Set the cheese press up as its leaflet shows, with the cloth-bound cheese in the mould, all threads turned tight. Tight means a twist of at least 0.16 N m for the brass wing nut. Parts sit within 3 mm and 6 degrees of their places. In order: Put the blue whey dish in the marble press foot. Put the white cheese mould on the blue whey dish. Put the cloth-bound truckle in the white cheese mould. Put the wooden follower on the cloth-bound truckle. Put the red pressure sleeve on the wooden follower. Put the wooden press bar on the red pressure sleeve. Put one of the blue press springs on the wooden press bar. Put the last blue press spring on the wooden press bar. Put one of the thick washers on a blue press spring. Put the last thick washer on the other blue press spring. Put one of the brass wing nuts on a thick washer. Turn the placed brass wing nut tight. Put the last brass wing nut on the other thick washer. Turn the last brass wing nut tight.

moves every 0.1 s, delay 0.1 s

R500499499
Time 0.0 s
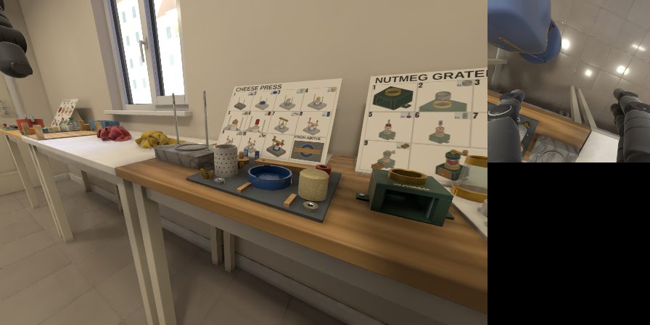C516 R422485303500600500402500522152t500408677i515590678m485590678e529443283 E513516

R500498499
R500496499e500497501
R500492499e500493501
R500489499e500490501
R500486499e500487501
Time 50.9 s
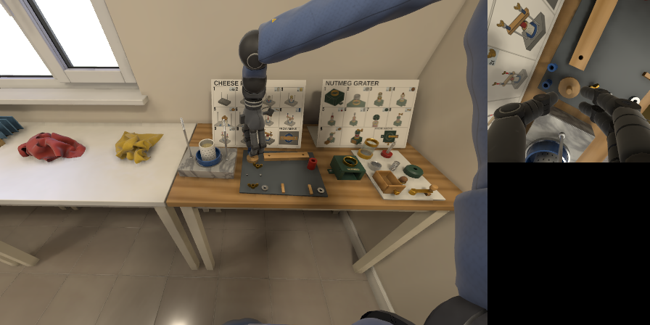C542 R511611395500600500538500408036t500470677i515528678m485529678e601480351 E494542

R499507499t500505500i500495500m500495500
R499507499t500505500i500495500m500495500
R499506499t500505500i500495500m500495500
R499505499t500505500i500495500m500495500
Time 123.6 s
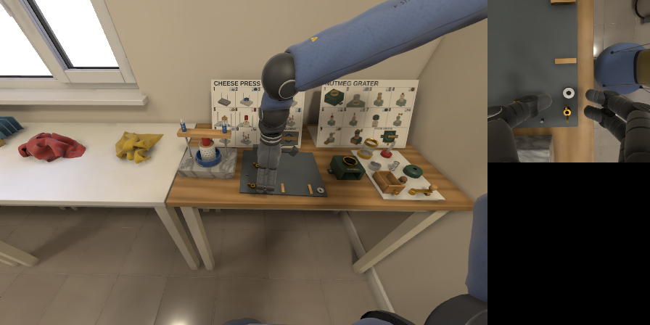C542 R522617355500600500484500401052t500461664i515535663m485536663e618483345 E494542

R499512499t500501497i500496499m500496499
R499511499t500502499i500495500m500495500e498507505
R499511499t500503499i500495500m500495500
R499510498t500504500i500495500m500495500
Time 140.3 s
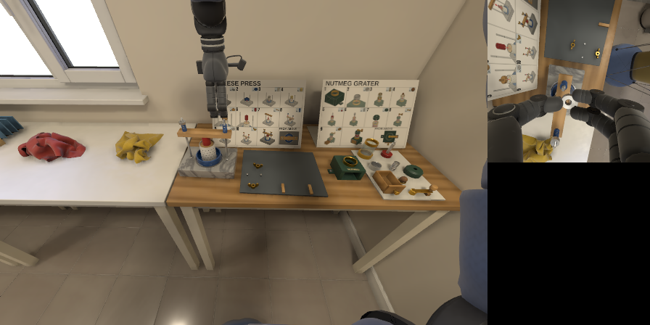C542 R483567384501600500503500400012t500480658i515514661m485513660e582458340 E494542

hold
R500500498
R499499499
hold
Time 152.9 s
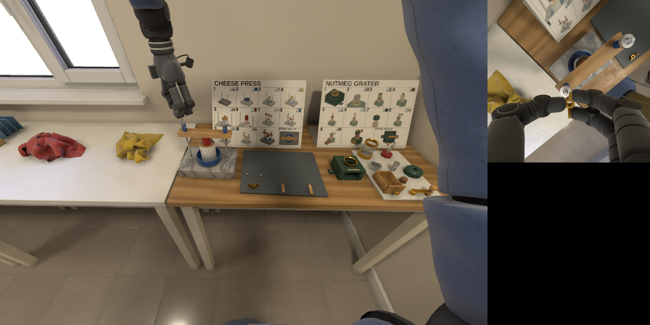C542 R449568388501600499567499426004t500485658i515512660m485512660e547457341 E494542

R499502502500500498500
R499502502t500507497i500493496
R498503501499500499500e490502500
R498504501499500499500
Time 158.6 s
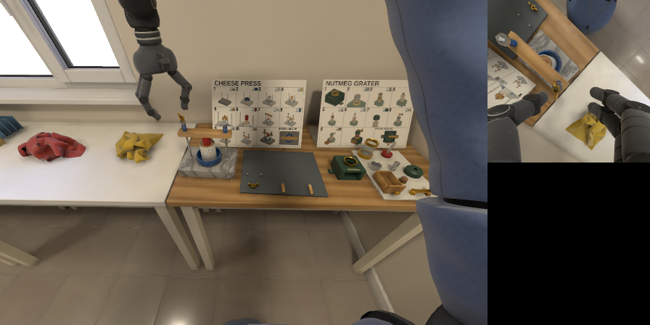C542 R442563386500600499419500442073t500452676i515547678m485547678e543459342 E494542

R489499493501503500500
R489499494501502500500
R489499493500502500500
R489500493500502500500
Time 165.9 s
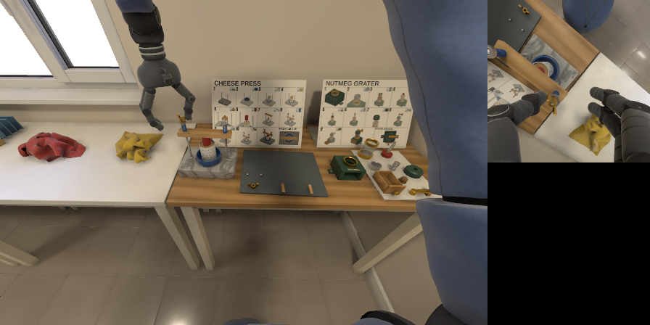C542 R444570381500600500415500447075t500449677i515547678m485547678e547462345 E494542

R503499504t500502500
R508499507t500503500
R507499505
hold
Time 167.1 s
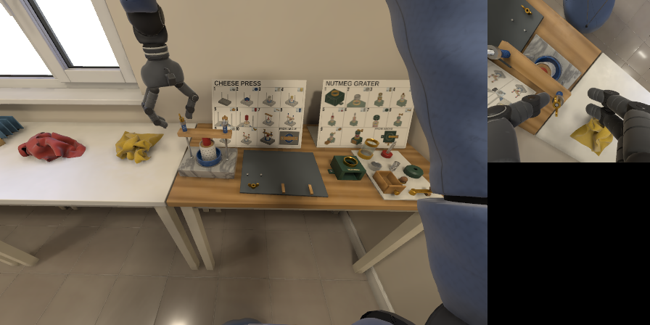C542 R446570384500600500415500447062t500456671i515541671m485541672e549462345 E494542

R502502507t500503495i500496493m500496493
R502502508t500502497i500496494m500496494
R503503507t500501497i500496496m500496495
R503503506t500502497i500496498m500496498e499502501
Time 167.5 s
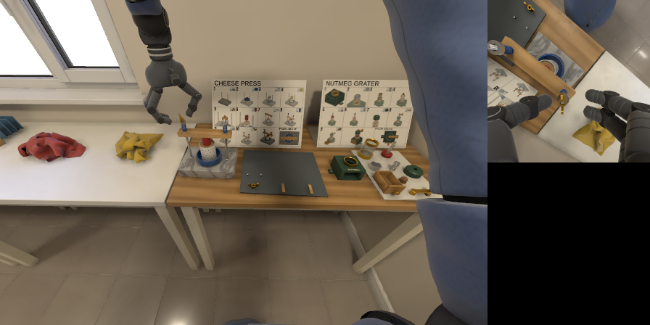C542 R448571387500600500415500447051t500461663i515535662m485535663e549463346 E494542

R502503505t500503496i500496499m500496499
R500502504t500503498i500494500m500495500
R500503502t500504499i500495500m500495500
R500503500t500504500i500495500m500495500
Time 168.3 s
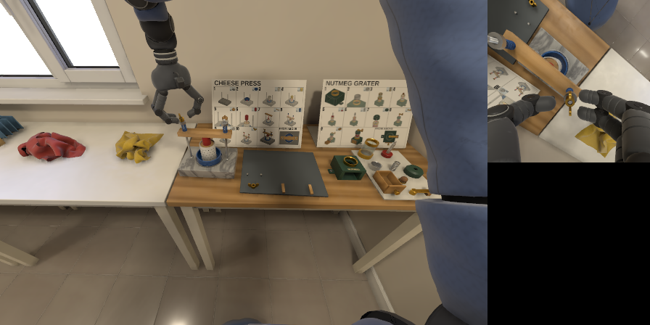C542 R449575390500600500415500447033t500469659i515524660m485524660e549464347 E494542

Rt500504500i500495500m500495500
Rt500504500i500495500m500495500
Rt500504500i500495500m500495500
Rt500505500i500495500m500495500
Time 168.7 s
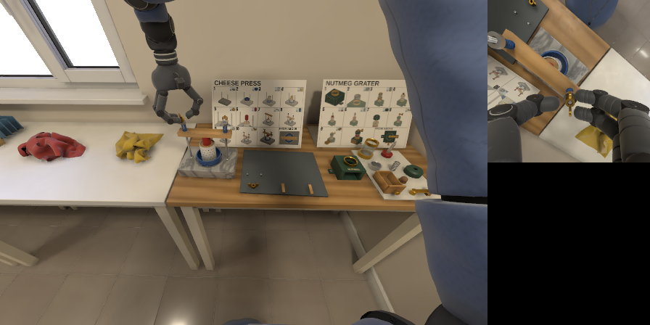C542 R449575390500600500415500447021t500475659i515518660m485519660e549464347 E494542

Rt500505500i500495500m500495500
Rt500505500i500495500m500495500
Rt500505500i500495500m500500499
Rt500505499i500499499m500501499
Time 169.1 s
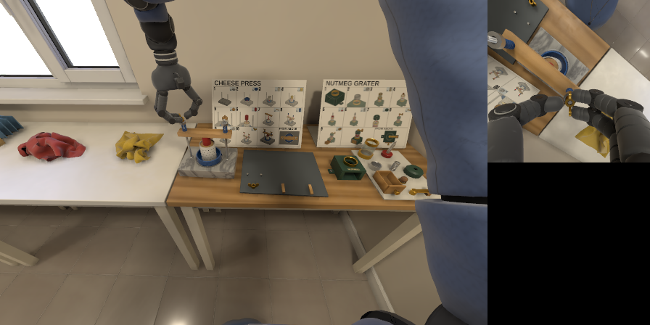C542 R449575390500600500415500447010t500480659i515513660m485514661e549464347 E494542

R500500499500503500500t500505499i500500499
R500500499500518500500t500500499i500498499m500499500
R499499499500534500500t500504497i500494497m500494498
R499499498500541500500t500508495i500490496m500490496e499504503
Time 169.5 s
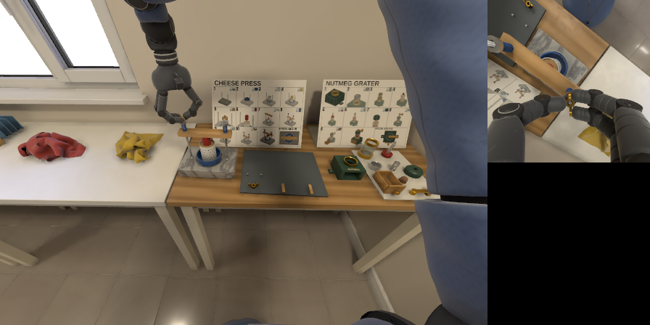C542 R449575390500600500410500456007t500485659i515512660m485516660e550466349 E494542

R499499499500543500500t500512493i500489495m500488494e498499499
R499499498500543500500i500490495e499500500
R499499499500543500500i500489494m500489494e499500500
R499499499500543500500e500503502
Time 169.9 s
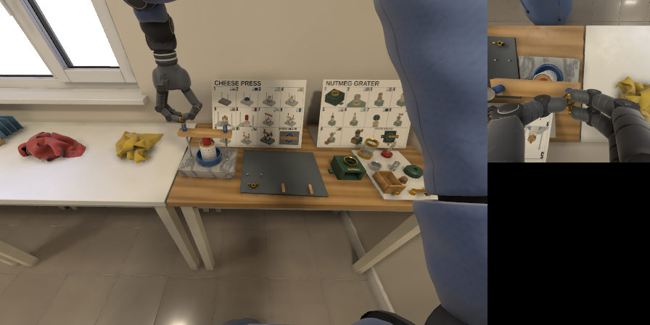C542 R449575390500600500401500516004t500485658i515510660m485513660e550466349 E494542

R499499499501542500500e500499499
R499499499501534501500e500498499
R499499499501526500500
R499499499500521500500
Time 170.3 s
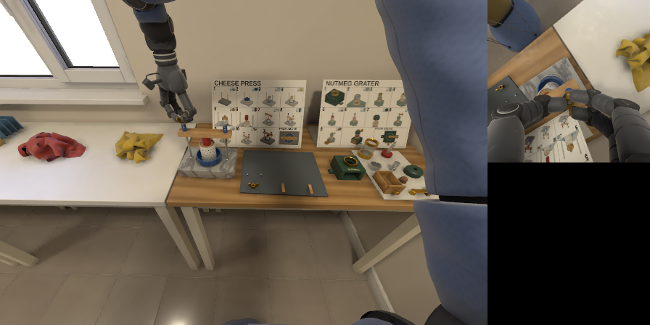C542 R449575390500600500426500568004t500485658i515509660m485513660e549465348 E494542

R499499499500519501500
R499499499500512501500
R500499499500505500500
hold
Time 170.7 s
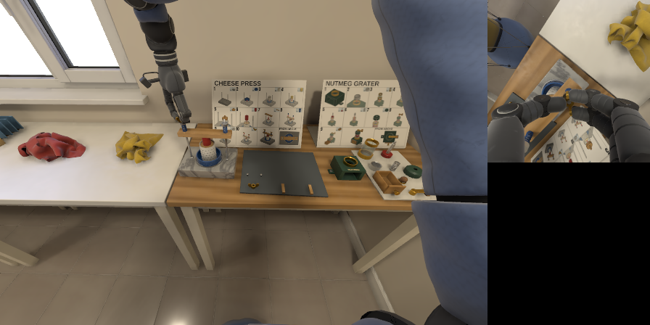C542 R449575390500600500446500584004t500485658i515508660m485514660e550468350 E494542

hold
Rt500506497i500495498m500493497
R499498499t500501500i500499500m500499500
Rt500498500i500502500m500501500
R499496499t500497500i500503500m500502500
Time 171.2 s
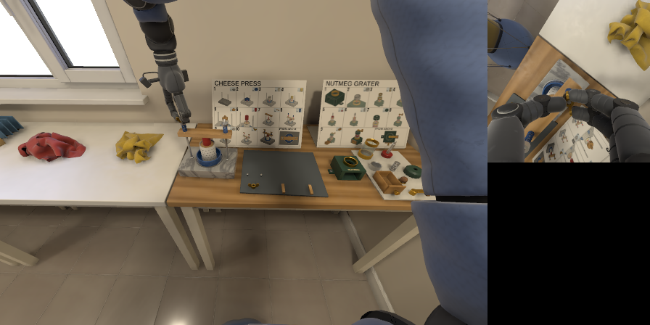C542 R449575390501600500446500584005t500484658i515509660m485515661e550468350 E494542

R500489499t500496499i500504499m500503499e501495496
R501481498501500501500t500493500i500512500m500508499e502490492
R505474494501497500500t500485501i500516499m500515499e505482486
R511472491500493500500t500488500i500518500m500513500e509478483
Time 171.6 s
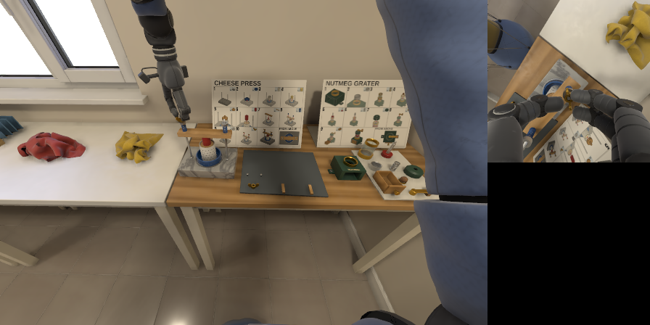C542 R449571390500600500446500584014t500479658i515514660m485519660e551465348 E494542

R517479489500488500500t500492500i500512500m500508500
R521490488500484500500
R521499488500482499500t500499501
R520503488500481499500
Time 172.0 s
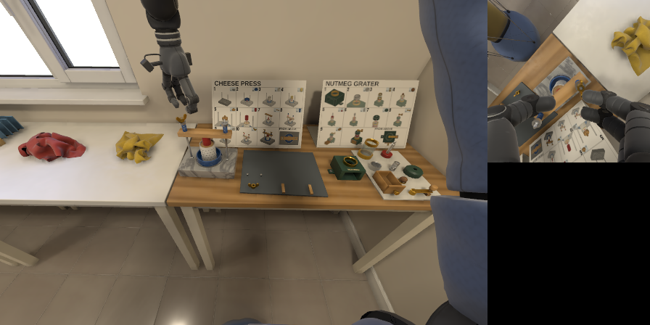C542 R456563386499600501433499575041t500467658i515531660m485531660e558457342 E494542

R518504489500481499500e517495495
R517505489500482500500e516495495
R515505489499482500500t500500499
R515507490499482500500
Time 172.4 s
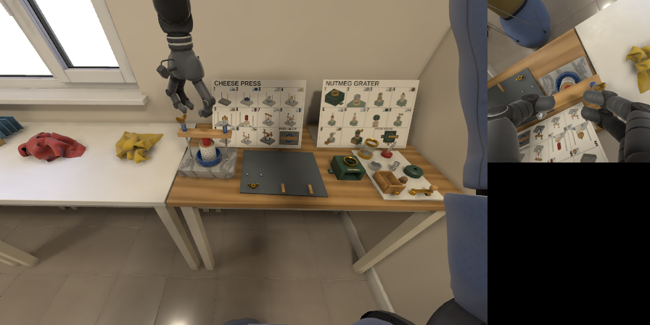C542 R464565381500600501416499554042t500467659i515531660m485531660e566455339 E494542

R515507491500481499500
R514507491500481499500
R513506490500482500500e512498496
R513507491500482500500e512498496
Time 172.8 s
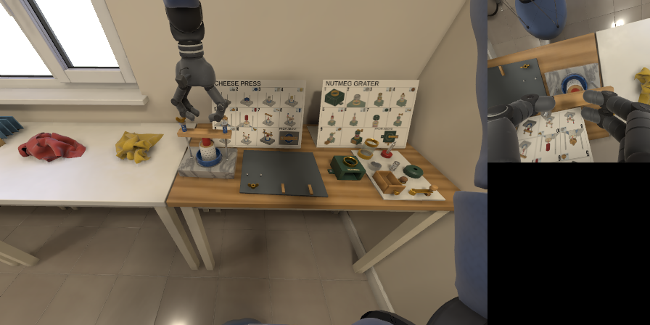C542 R471568378500600501404500528042t500467658i515531660m485531660e572454338 E494542

R514507492500482500500e512499497
R513508492500482499500
R512508492500482499500
R512508491500481500500
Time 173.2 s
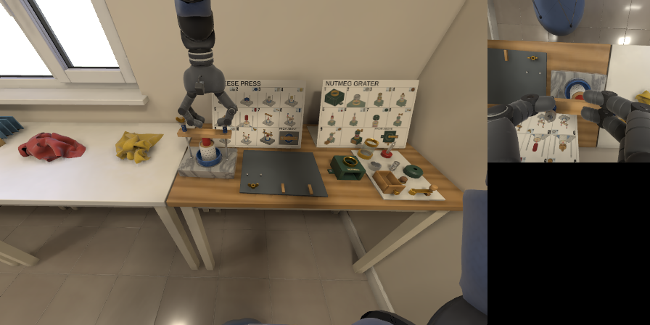C542 R477572375500600501400500502042t500467658i515531660m485531660e577453336 E494542

R512507492500481500500
R513507492500482500500e509499496
R511508492500482499500
R511508492500482499500
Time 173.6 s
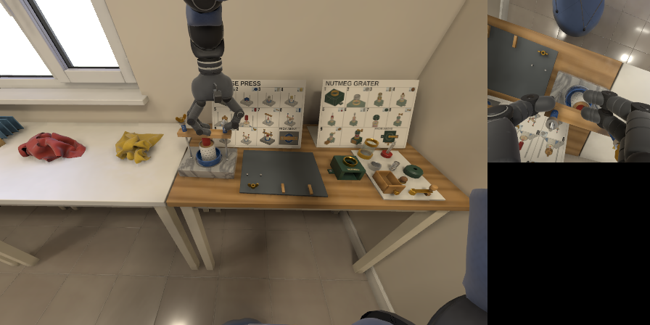C542 R482576372500600501403500474042t500467658i515531660m485531660e582452335 E494542

R512509492500482500500
R512509492500481500500
R512509492500481500500e508500498
R511509492500482499500e507499497
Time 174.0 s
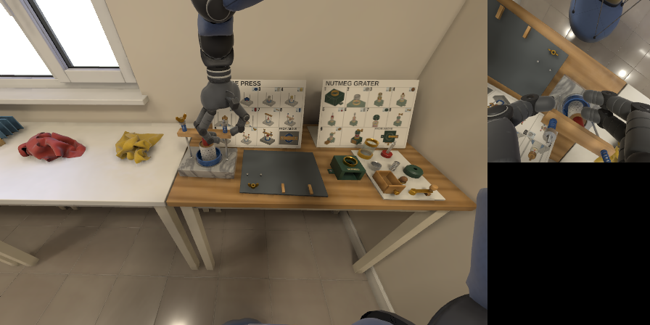C542 R488580369500600501414500449042t500467658i515531660m485531660e586452334 E494542

R511509492500482500500e508500498
R512509492500482500500
R513509493500482500500
R512511492500481499500
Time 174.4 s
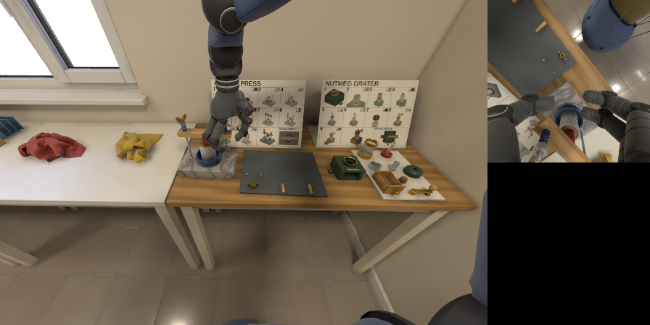C542 R493584366499600501431500428042t500467658i515531660m485531660e589451332 E494542

R512511492500481499500
R512511492500482500500
R513512491500482500500e510503498
R514513491500482500500e508502498
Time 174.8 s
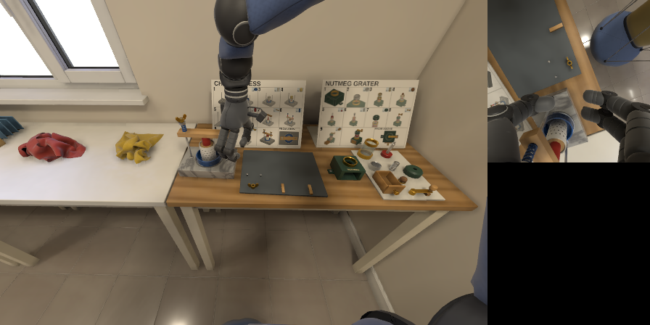C542 R499590363500600501453500411042t500467658i515531660m485531660e593453332 E494542

R513513491500482500500
R514514491500482499500
R515517491500481499500e515514508
R515520491500482500500e518519512
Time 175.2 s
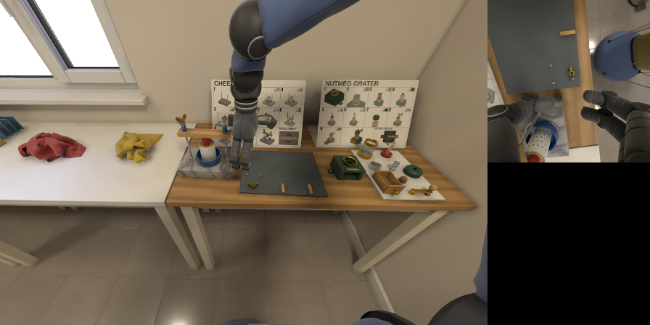C542 R505596360500600500479500402042t500467658i515531660m485531660e596453332 E494542

R513526492500487500500e519530521
R509529494500493500500e514533524
R504530496500497500500e505528521
R500525498
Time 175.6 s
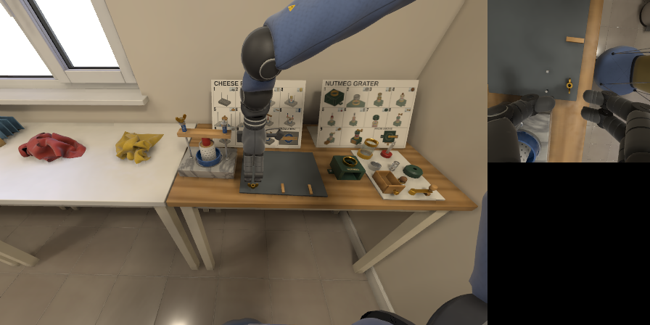C542 R510607357499600500499500400042t500467658i515532660m485531660e603464339 E494542

R499517498
R499510499
hold
hold
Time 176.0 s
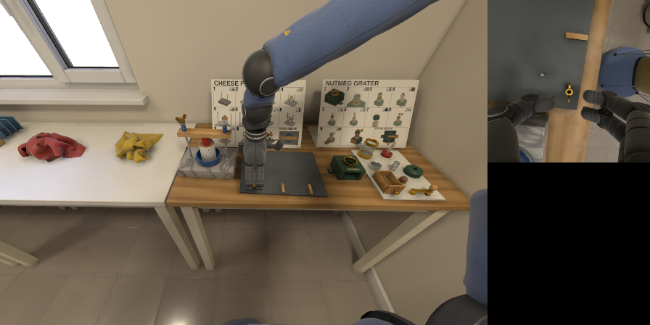C542 R511615356500600500499500400042t500467658i515532660m485531660e602469344 E494542

R499499499
hold
R499500499t500505500i500496500m500496500
R500504499500500499500i500495500m500495500
R500510499t500505500m500495500
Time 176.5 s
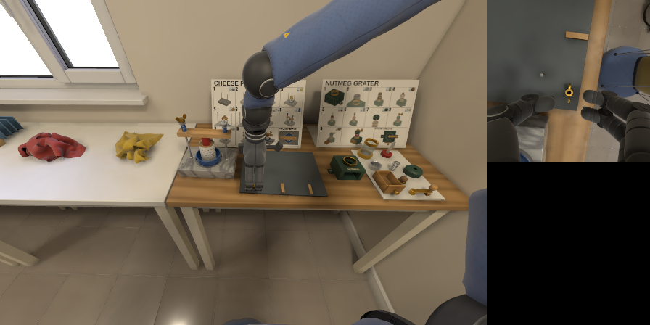C542 R511616356499600500499500400040t500468658i515531660m485531660e602470344 E494542

R499514499t500503500i500495500m500495500e502519513
R499515499i500495500m500495500e508528517
R500515499t500502500i500495500m500495500e507526515
R500514499t500503500i500495500m500495500
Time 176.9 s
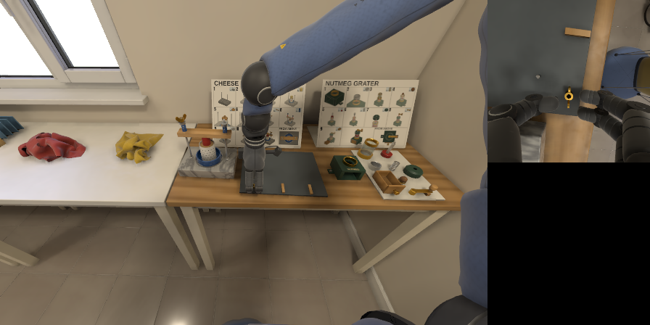C542 R511621356500600500499500400029t500473658i515525660m485524660e602477349 E494542

R499510499t500503500i500495500m500495500
R499506499t500504500i500495500m500495500
R499502499t500504500i500495500m500495500
Rt500504500i500495500m500495500
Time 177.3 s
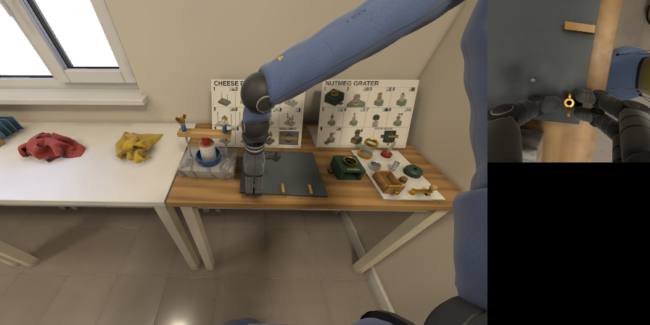C542 R511627356500600500499500400020t500476659i515519660m485518660e602481352 E494542

Rt500504500i500495500m500495500
Rt500504500i500495500m500495500
Rt500504500i500495500m500495500
Rt500505500i500495500m500495500
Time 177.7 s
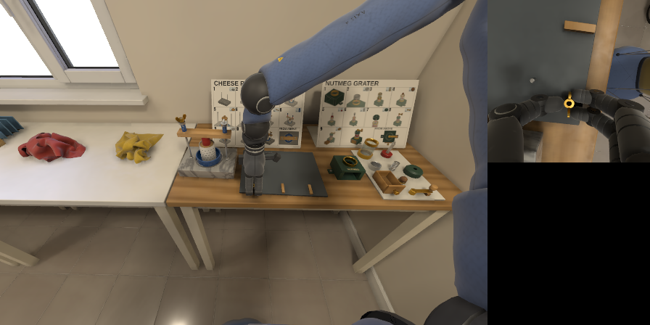C542 R511627356500600500499500400009t500481659i515513660m485513660e602482352 E494542

Rt500501499i500499499m500499499
Rt500504497i500497498m500497498
Rt500508495i500495496m500494496
Rt500509495i500494496m500493496
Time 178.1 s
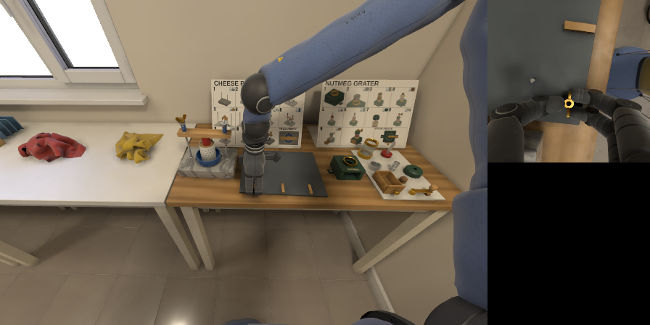C542 R511627356500600500499500400006t500483658i515511660m485511660e602481352 E494542

Rt500509496i500492497m500492496
hold
R500498499
R500491499i500493496
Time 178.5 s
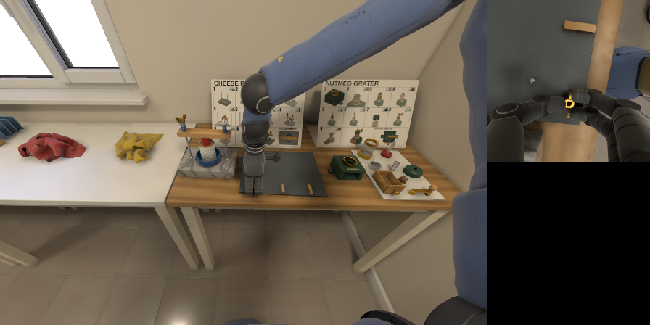C542 R511627356500600500499500400004t500484658i515511660m485510660e602482352 E494542

R499481499
R499470499e508483486
R499461499e510478481
R499453499e511475477
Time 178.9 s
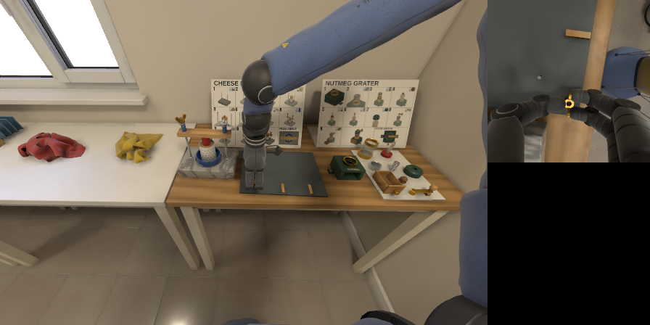C542 R511618356500600500499500400004t500484658i515510660m485510660e604477348 E494542

R498449500500499500500e511474475
R494449504500495500500e506475477
R489451509500491499500e499477481
R485457514499486499500e491480486
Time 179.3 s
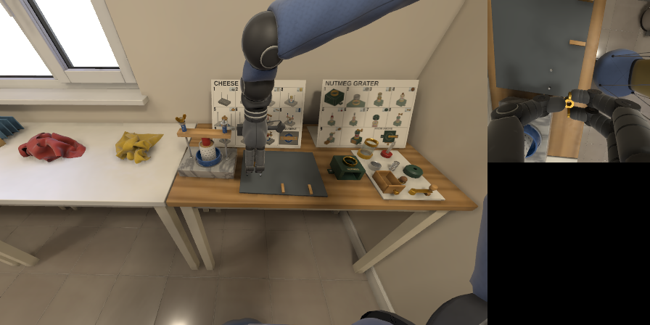C542 R510597358500600501504501400004t500484658i515510660m485510660e607466338 E494542

R483463517499484499500e487483490
R482467517500483500500e485485493
R482470516501482500500e484486494
R482472517501482500500e482487495
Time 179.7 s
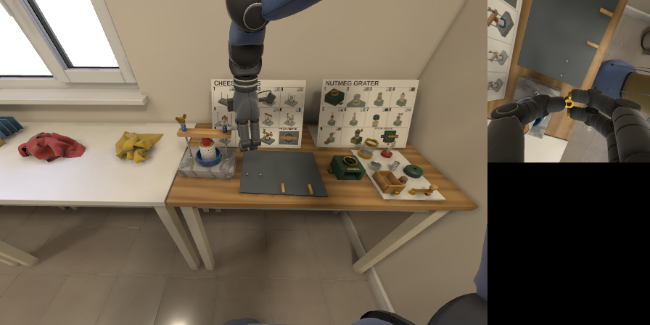C542 R503582365500600500527500404004t500484658i515510660m485510660e602457333 E494542

R481474518500482500500e480489496
R480474519500482500500
R479475520500483500500
R478477521501485500500
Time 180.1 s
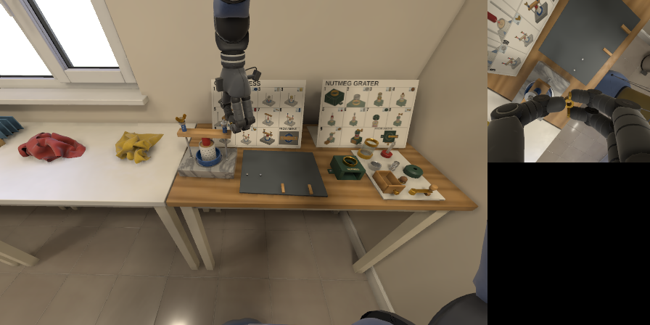C542 R495571374500600500552500415004t500484658i515510660m485510660e594451330 E494542

R478482521501487500500
R481491518501490500500
R486501513500494500500
R492506506500497500500
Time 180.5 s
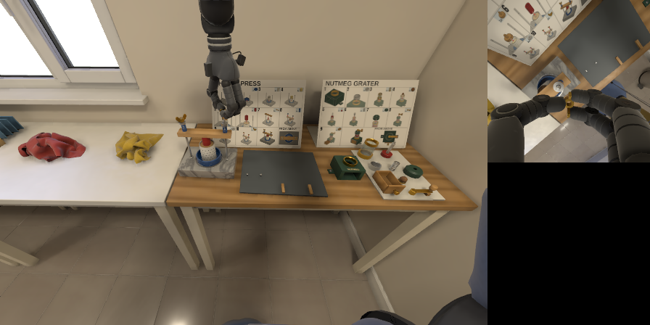C542 R487565382500600500566500425004t500484658i515510660m485510660e584448330 E494542

R497507501e496502504
R499503499e499501501
hold
hold
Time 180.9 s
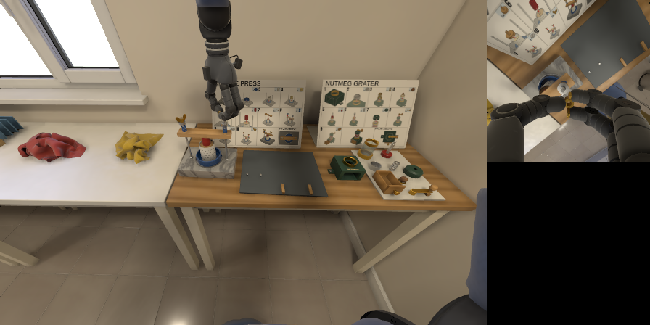C542 R486568383500600500567500426004t500484658i515510660m485510660e581449332 E494542

hold
hold
R499500501
R499501503500500499500
R498501504
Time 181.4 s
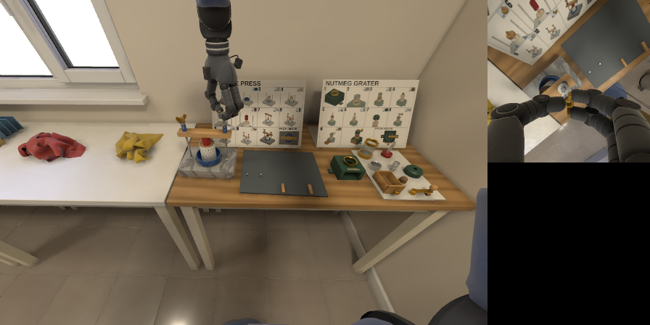C542 R486568384500600500567500426004t500484658i515510660m485510660e581449332 E494542

R498501504499500498500
R499501503
R498502503
R498502502500500499500
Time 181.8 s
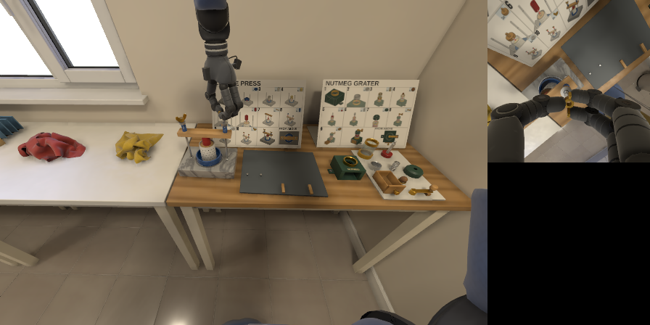C542 R486569386502600499567498426004t500484658i515510660m485510660e578450333 E494542

R499503501
R498504501499500499500
R499504500499500499500
R499504499
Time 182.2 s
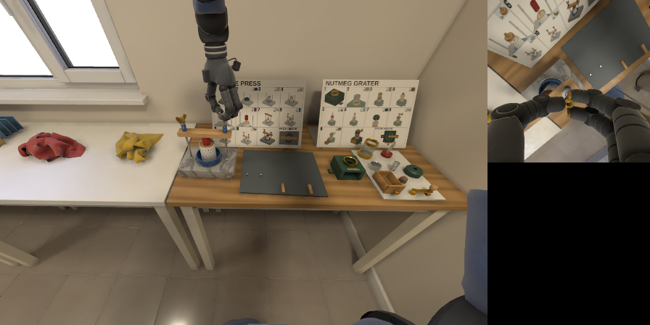C542 R486571387503600497567496426004t500484658i515510660m485510660e576450334 E494542

R499504499
R499503499
hold
R499501498
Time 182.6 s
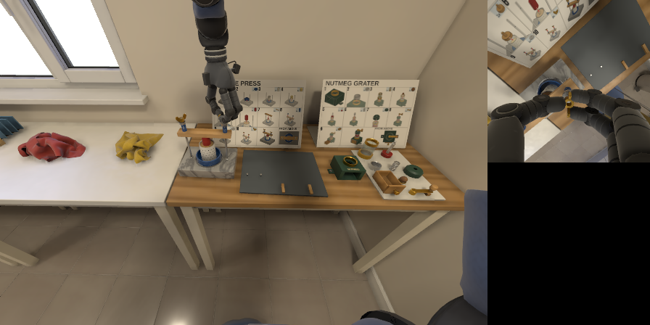C542 R486573387504600497567496426004t500484658i515510660m485510660e575451335 E494542

R499501498t500508496i500492495
R499501499
R499501499
R499502499
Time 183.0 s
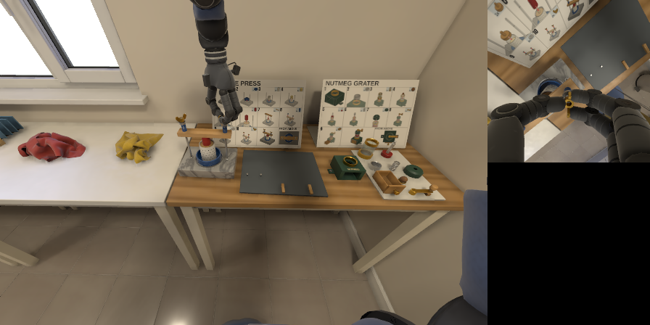C542 R486574387504600497567496426004t500484658i515510660m485510660e575452336 E494542

R499503499
hold
hold
R499499499
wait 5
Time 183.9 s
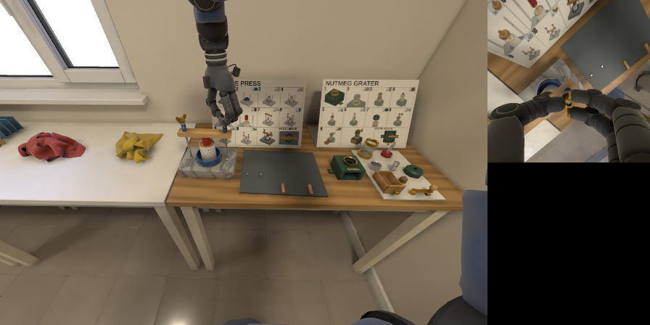C542 R486575387504600497567496426004t500484658i515510659m485510660e575452336 E494542

R499499499500521500500
R499499499500542500500
R499500500500550500500e511518515
R499499500500550500500
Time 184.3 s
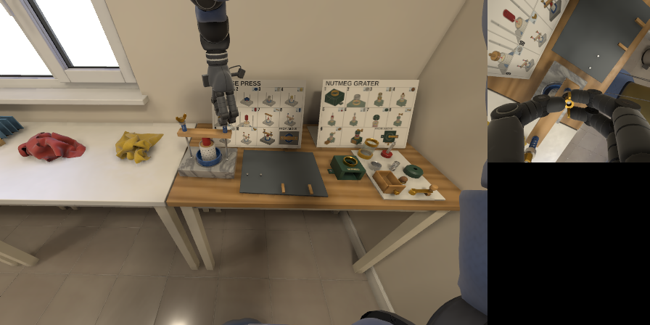C542 R486575387502600496534496406004t500484658i515510659m485511660e578456339 E494542

R499499499500550500500
R499499500500550500500e512518512
R499499500500550500500
R499499499500550499500
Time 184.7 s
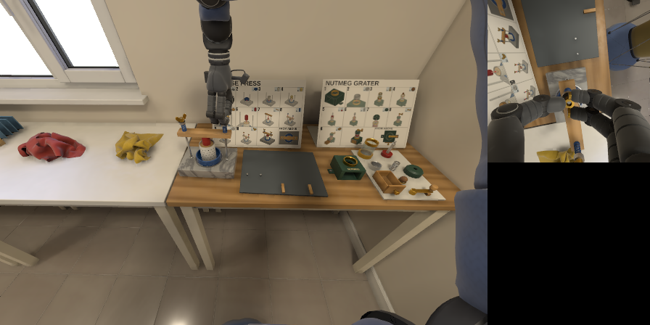C542 R486575387499600496463496407004t500484658i515510659m485511660e583462344 E494542

R499499500500542500500e508513509
R499499500500523500500
R499499499
hold
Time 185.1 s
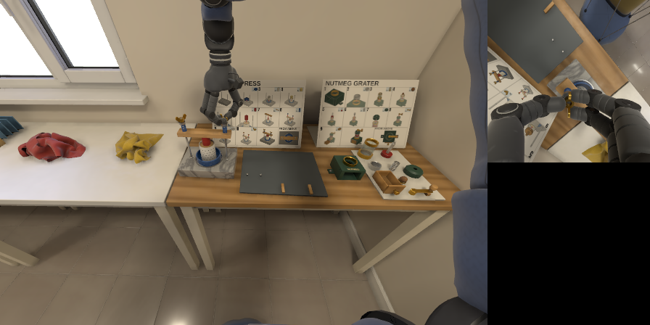C542 R486575387497600497424496435004t500484658i515510659m485511660e587467347 E494542

hold
Rt500505498i500495498m500495498
R499498499t500501500i500499500m500499500
Rt500499500i500501500m500501500
R499497499t500497499i500502499m500502499
R498493499502500498500t500496499i500503499m500503499e494492495
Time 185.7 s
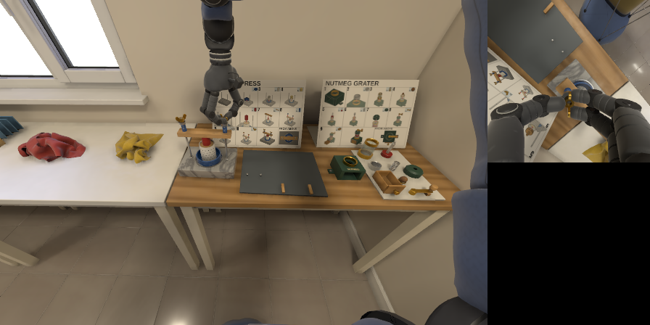C542 R486575387497600497424496435007t500483659i515512660m485512661e587467347 E494542

R498490498503500497500t500494499i500508499m500508499e489484490
R498487498t500487502i500517500m500517500e490482488
R499487498501500499500t500483504i500522504m500522504e494485489
R500487499t500483512i500525517m500525516e497490492
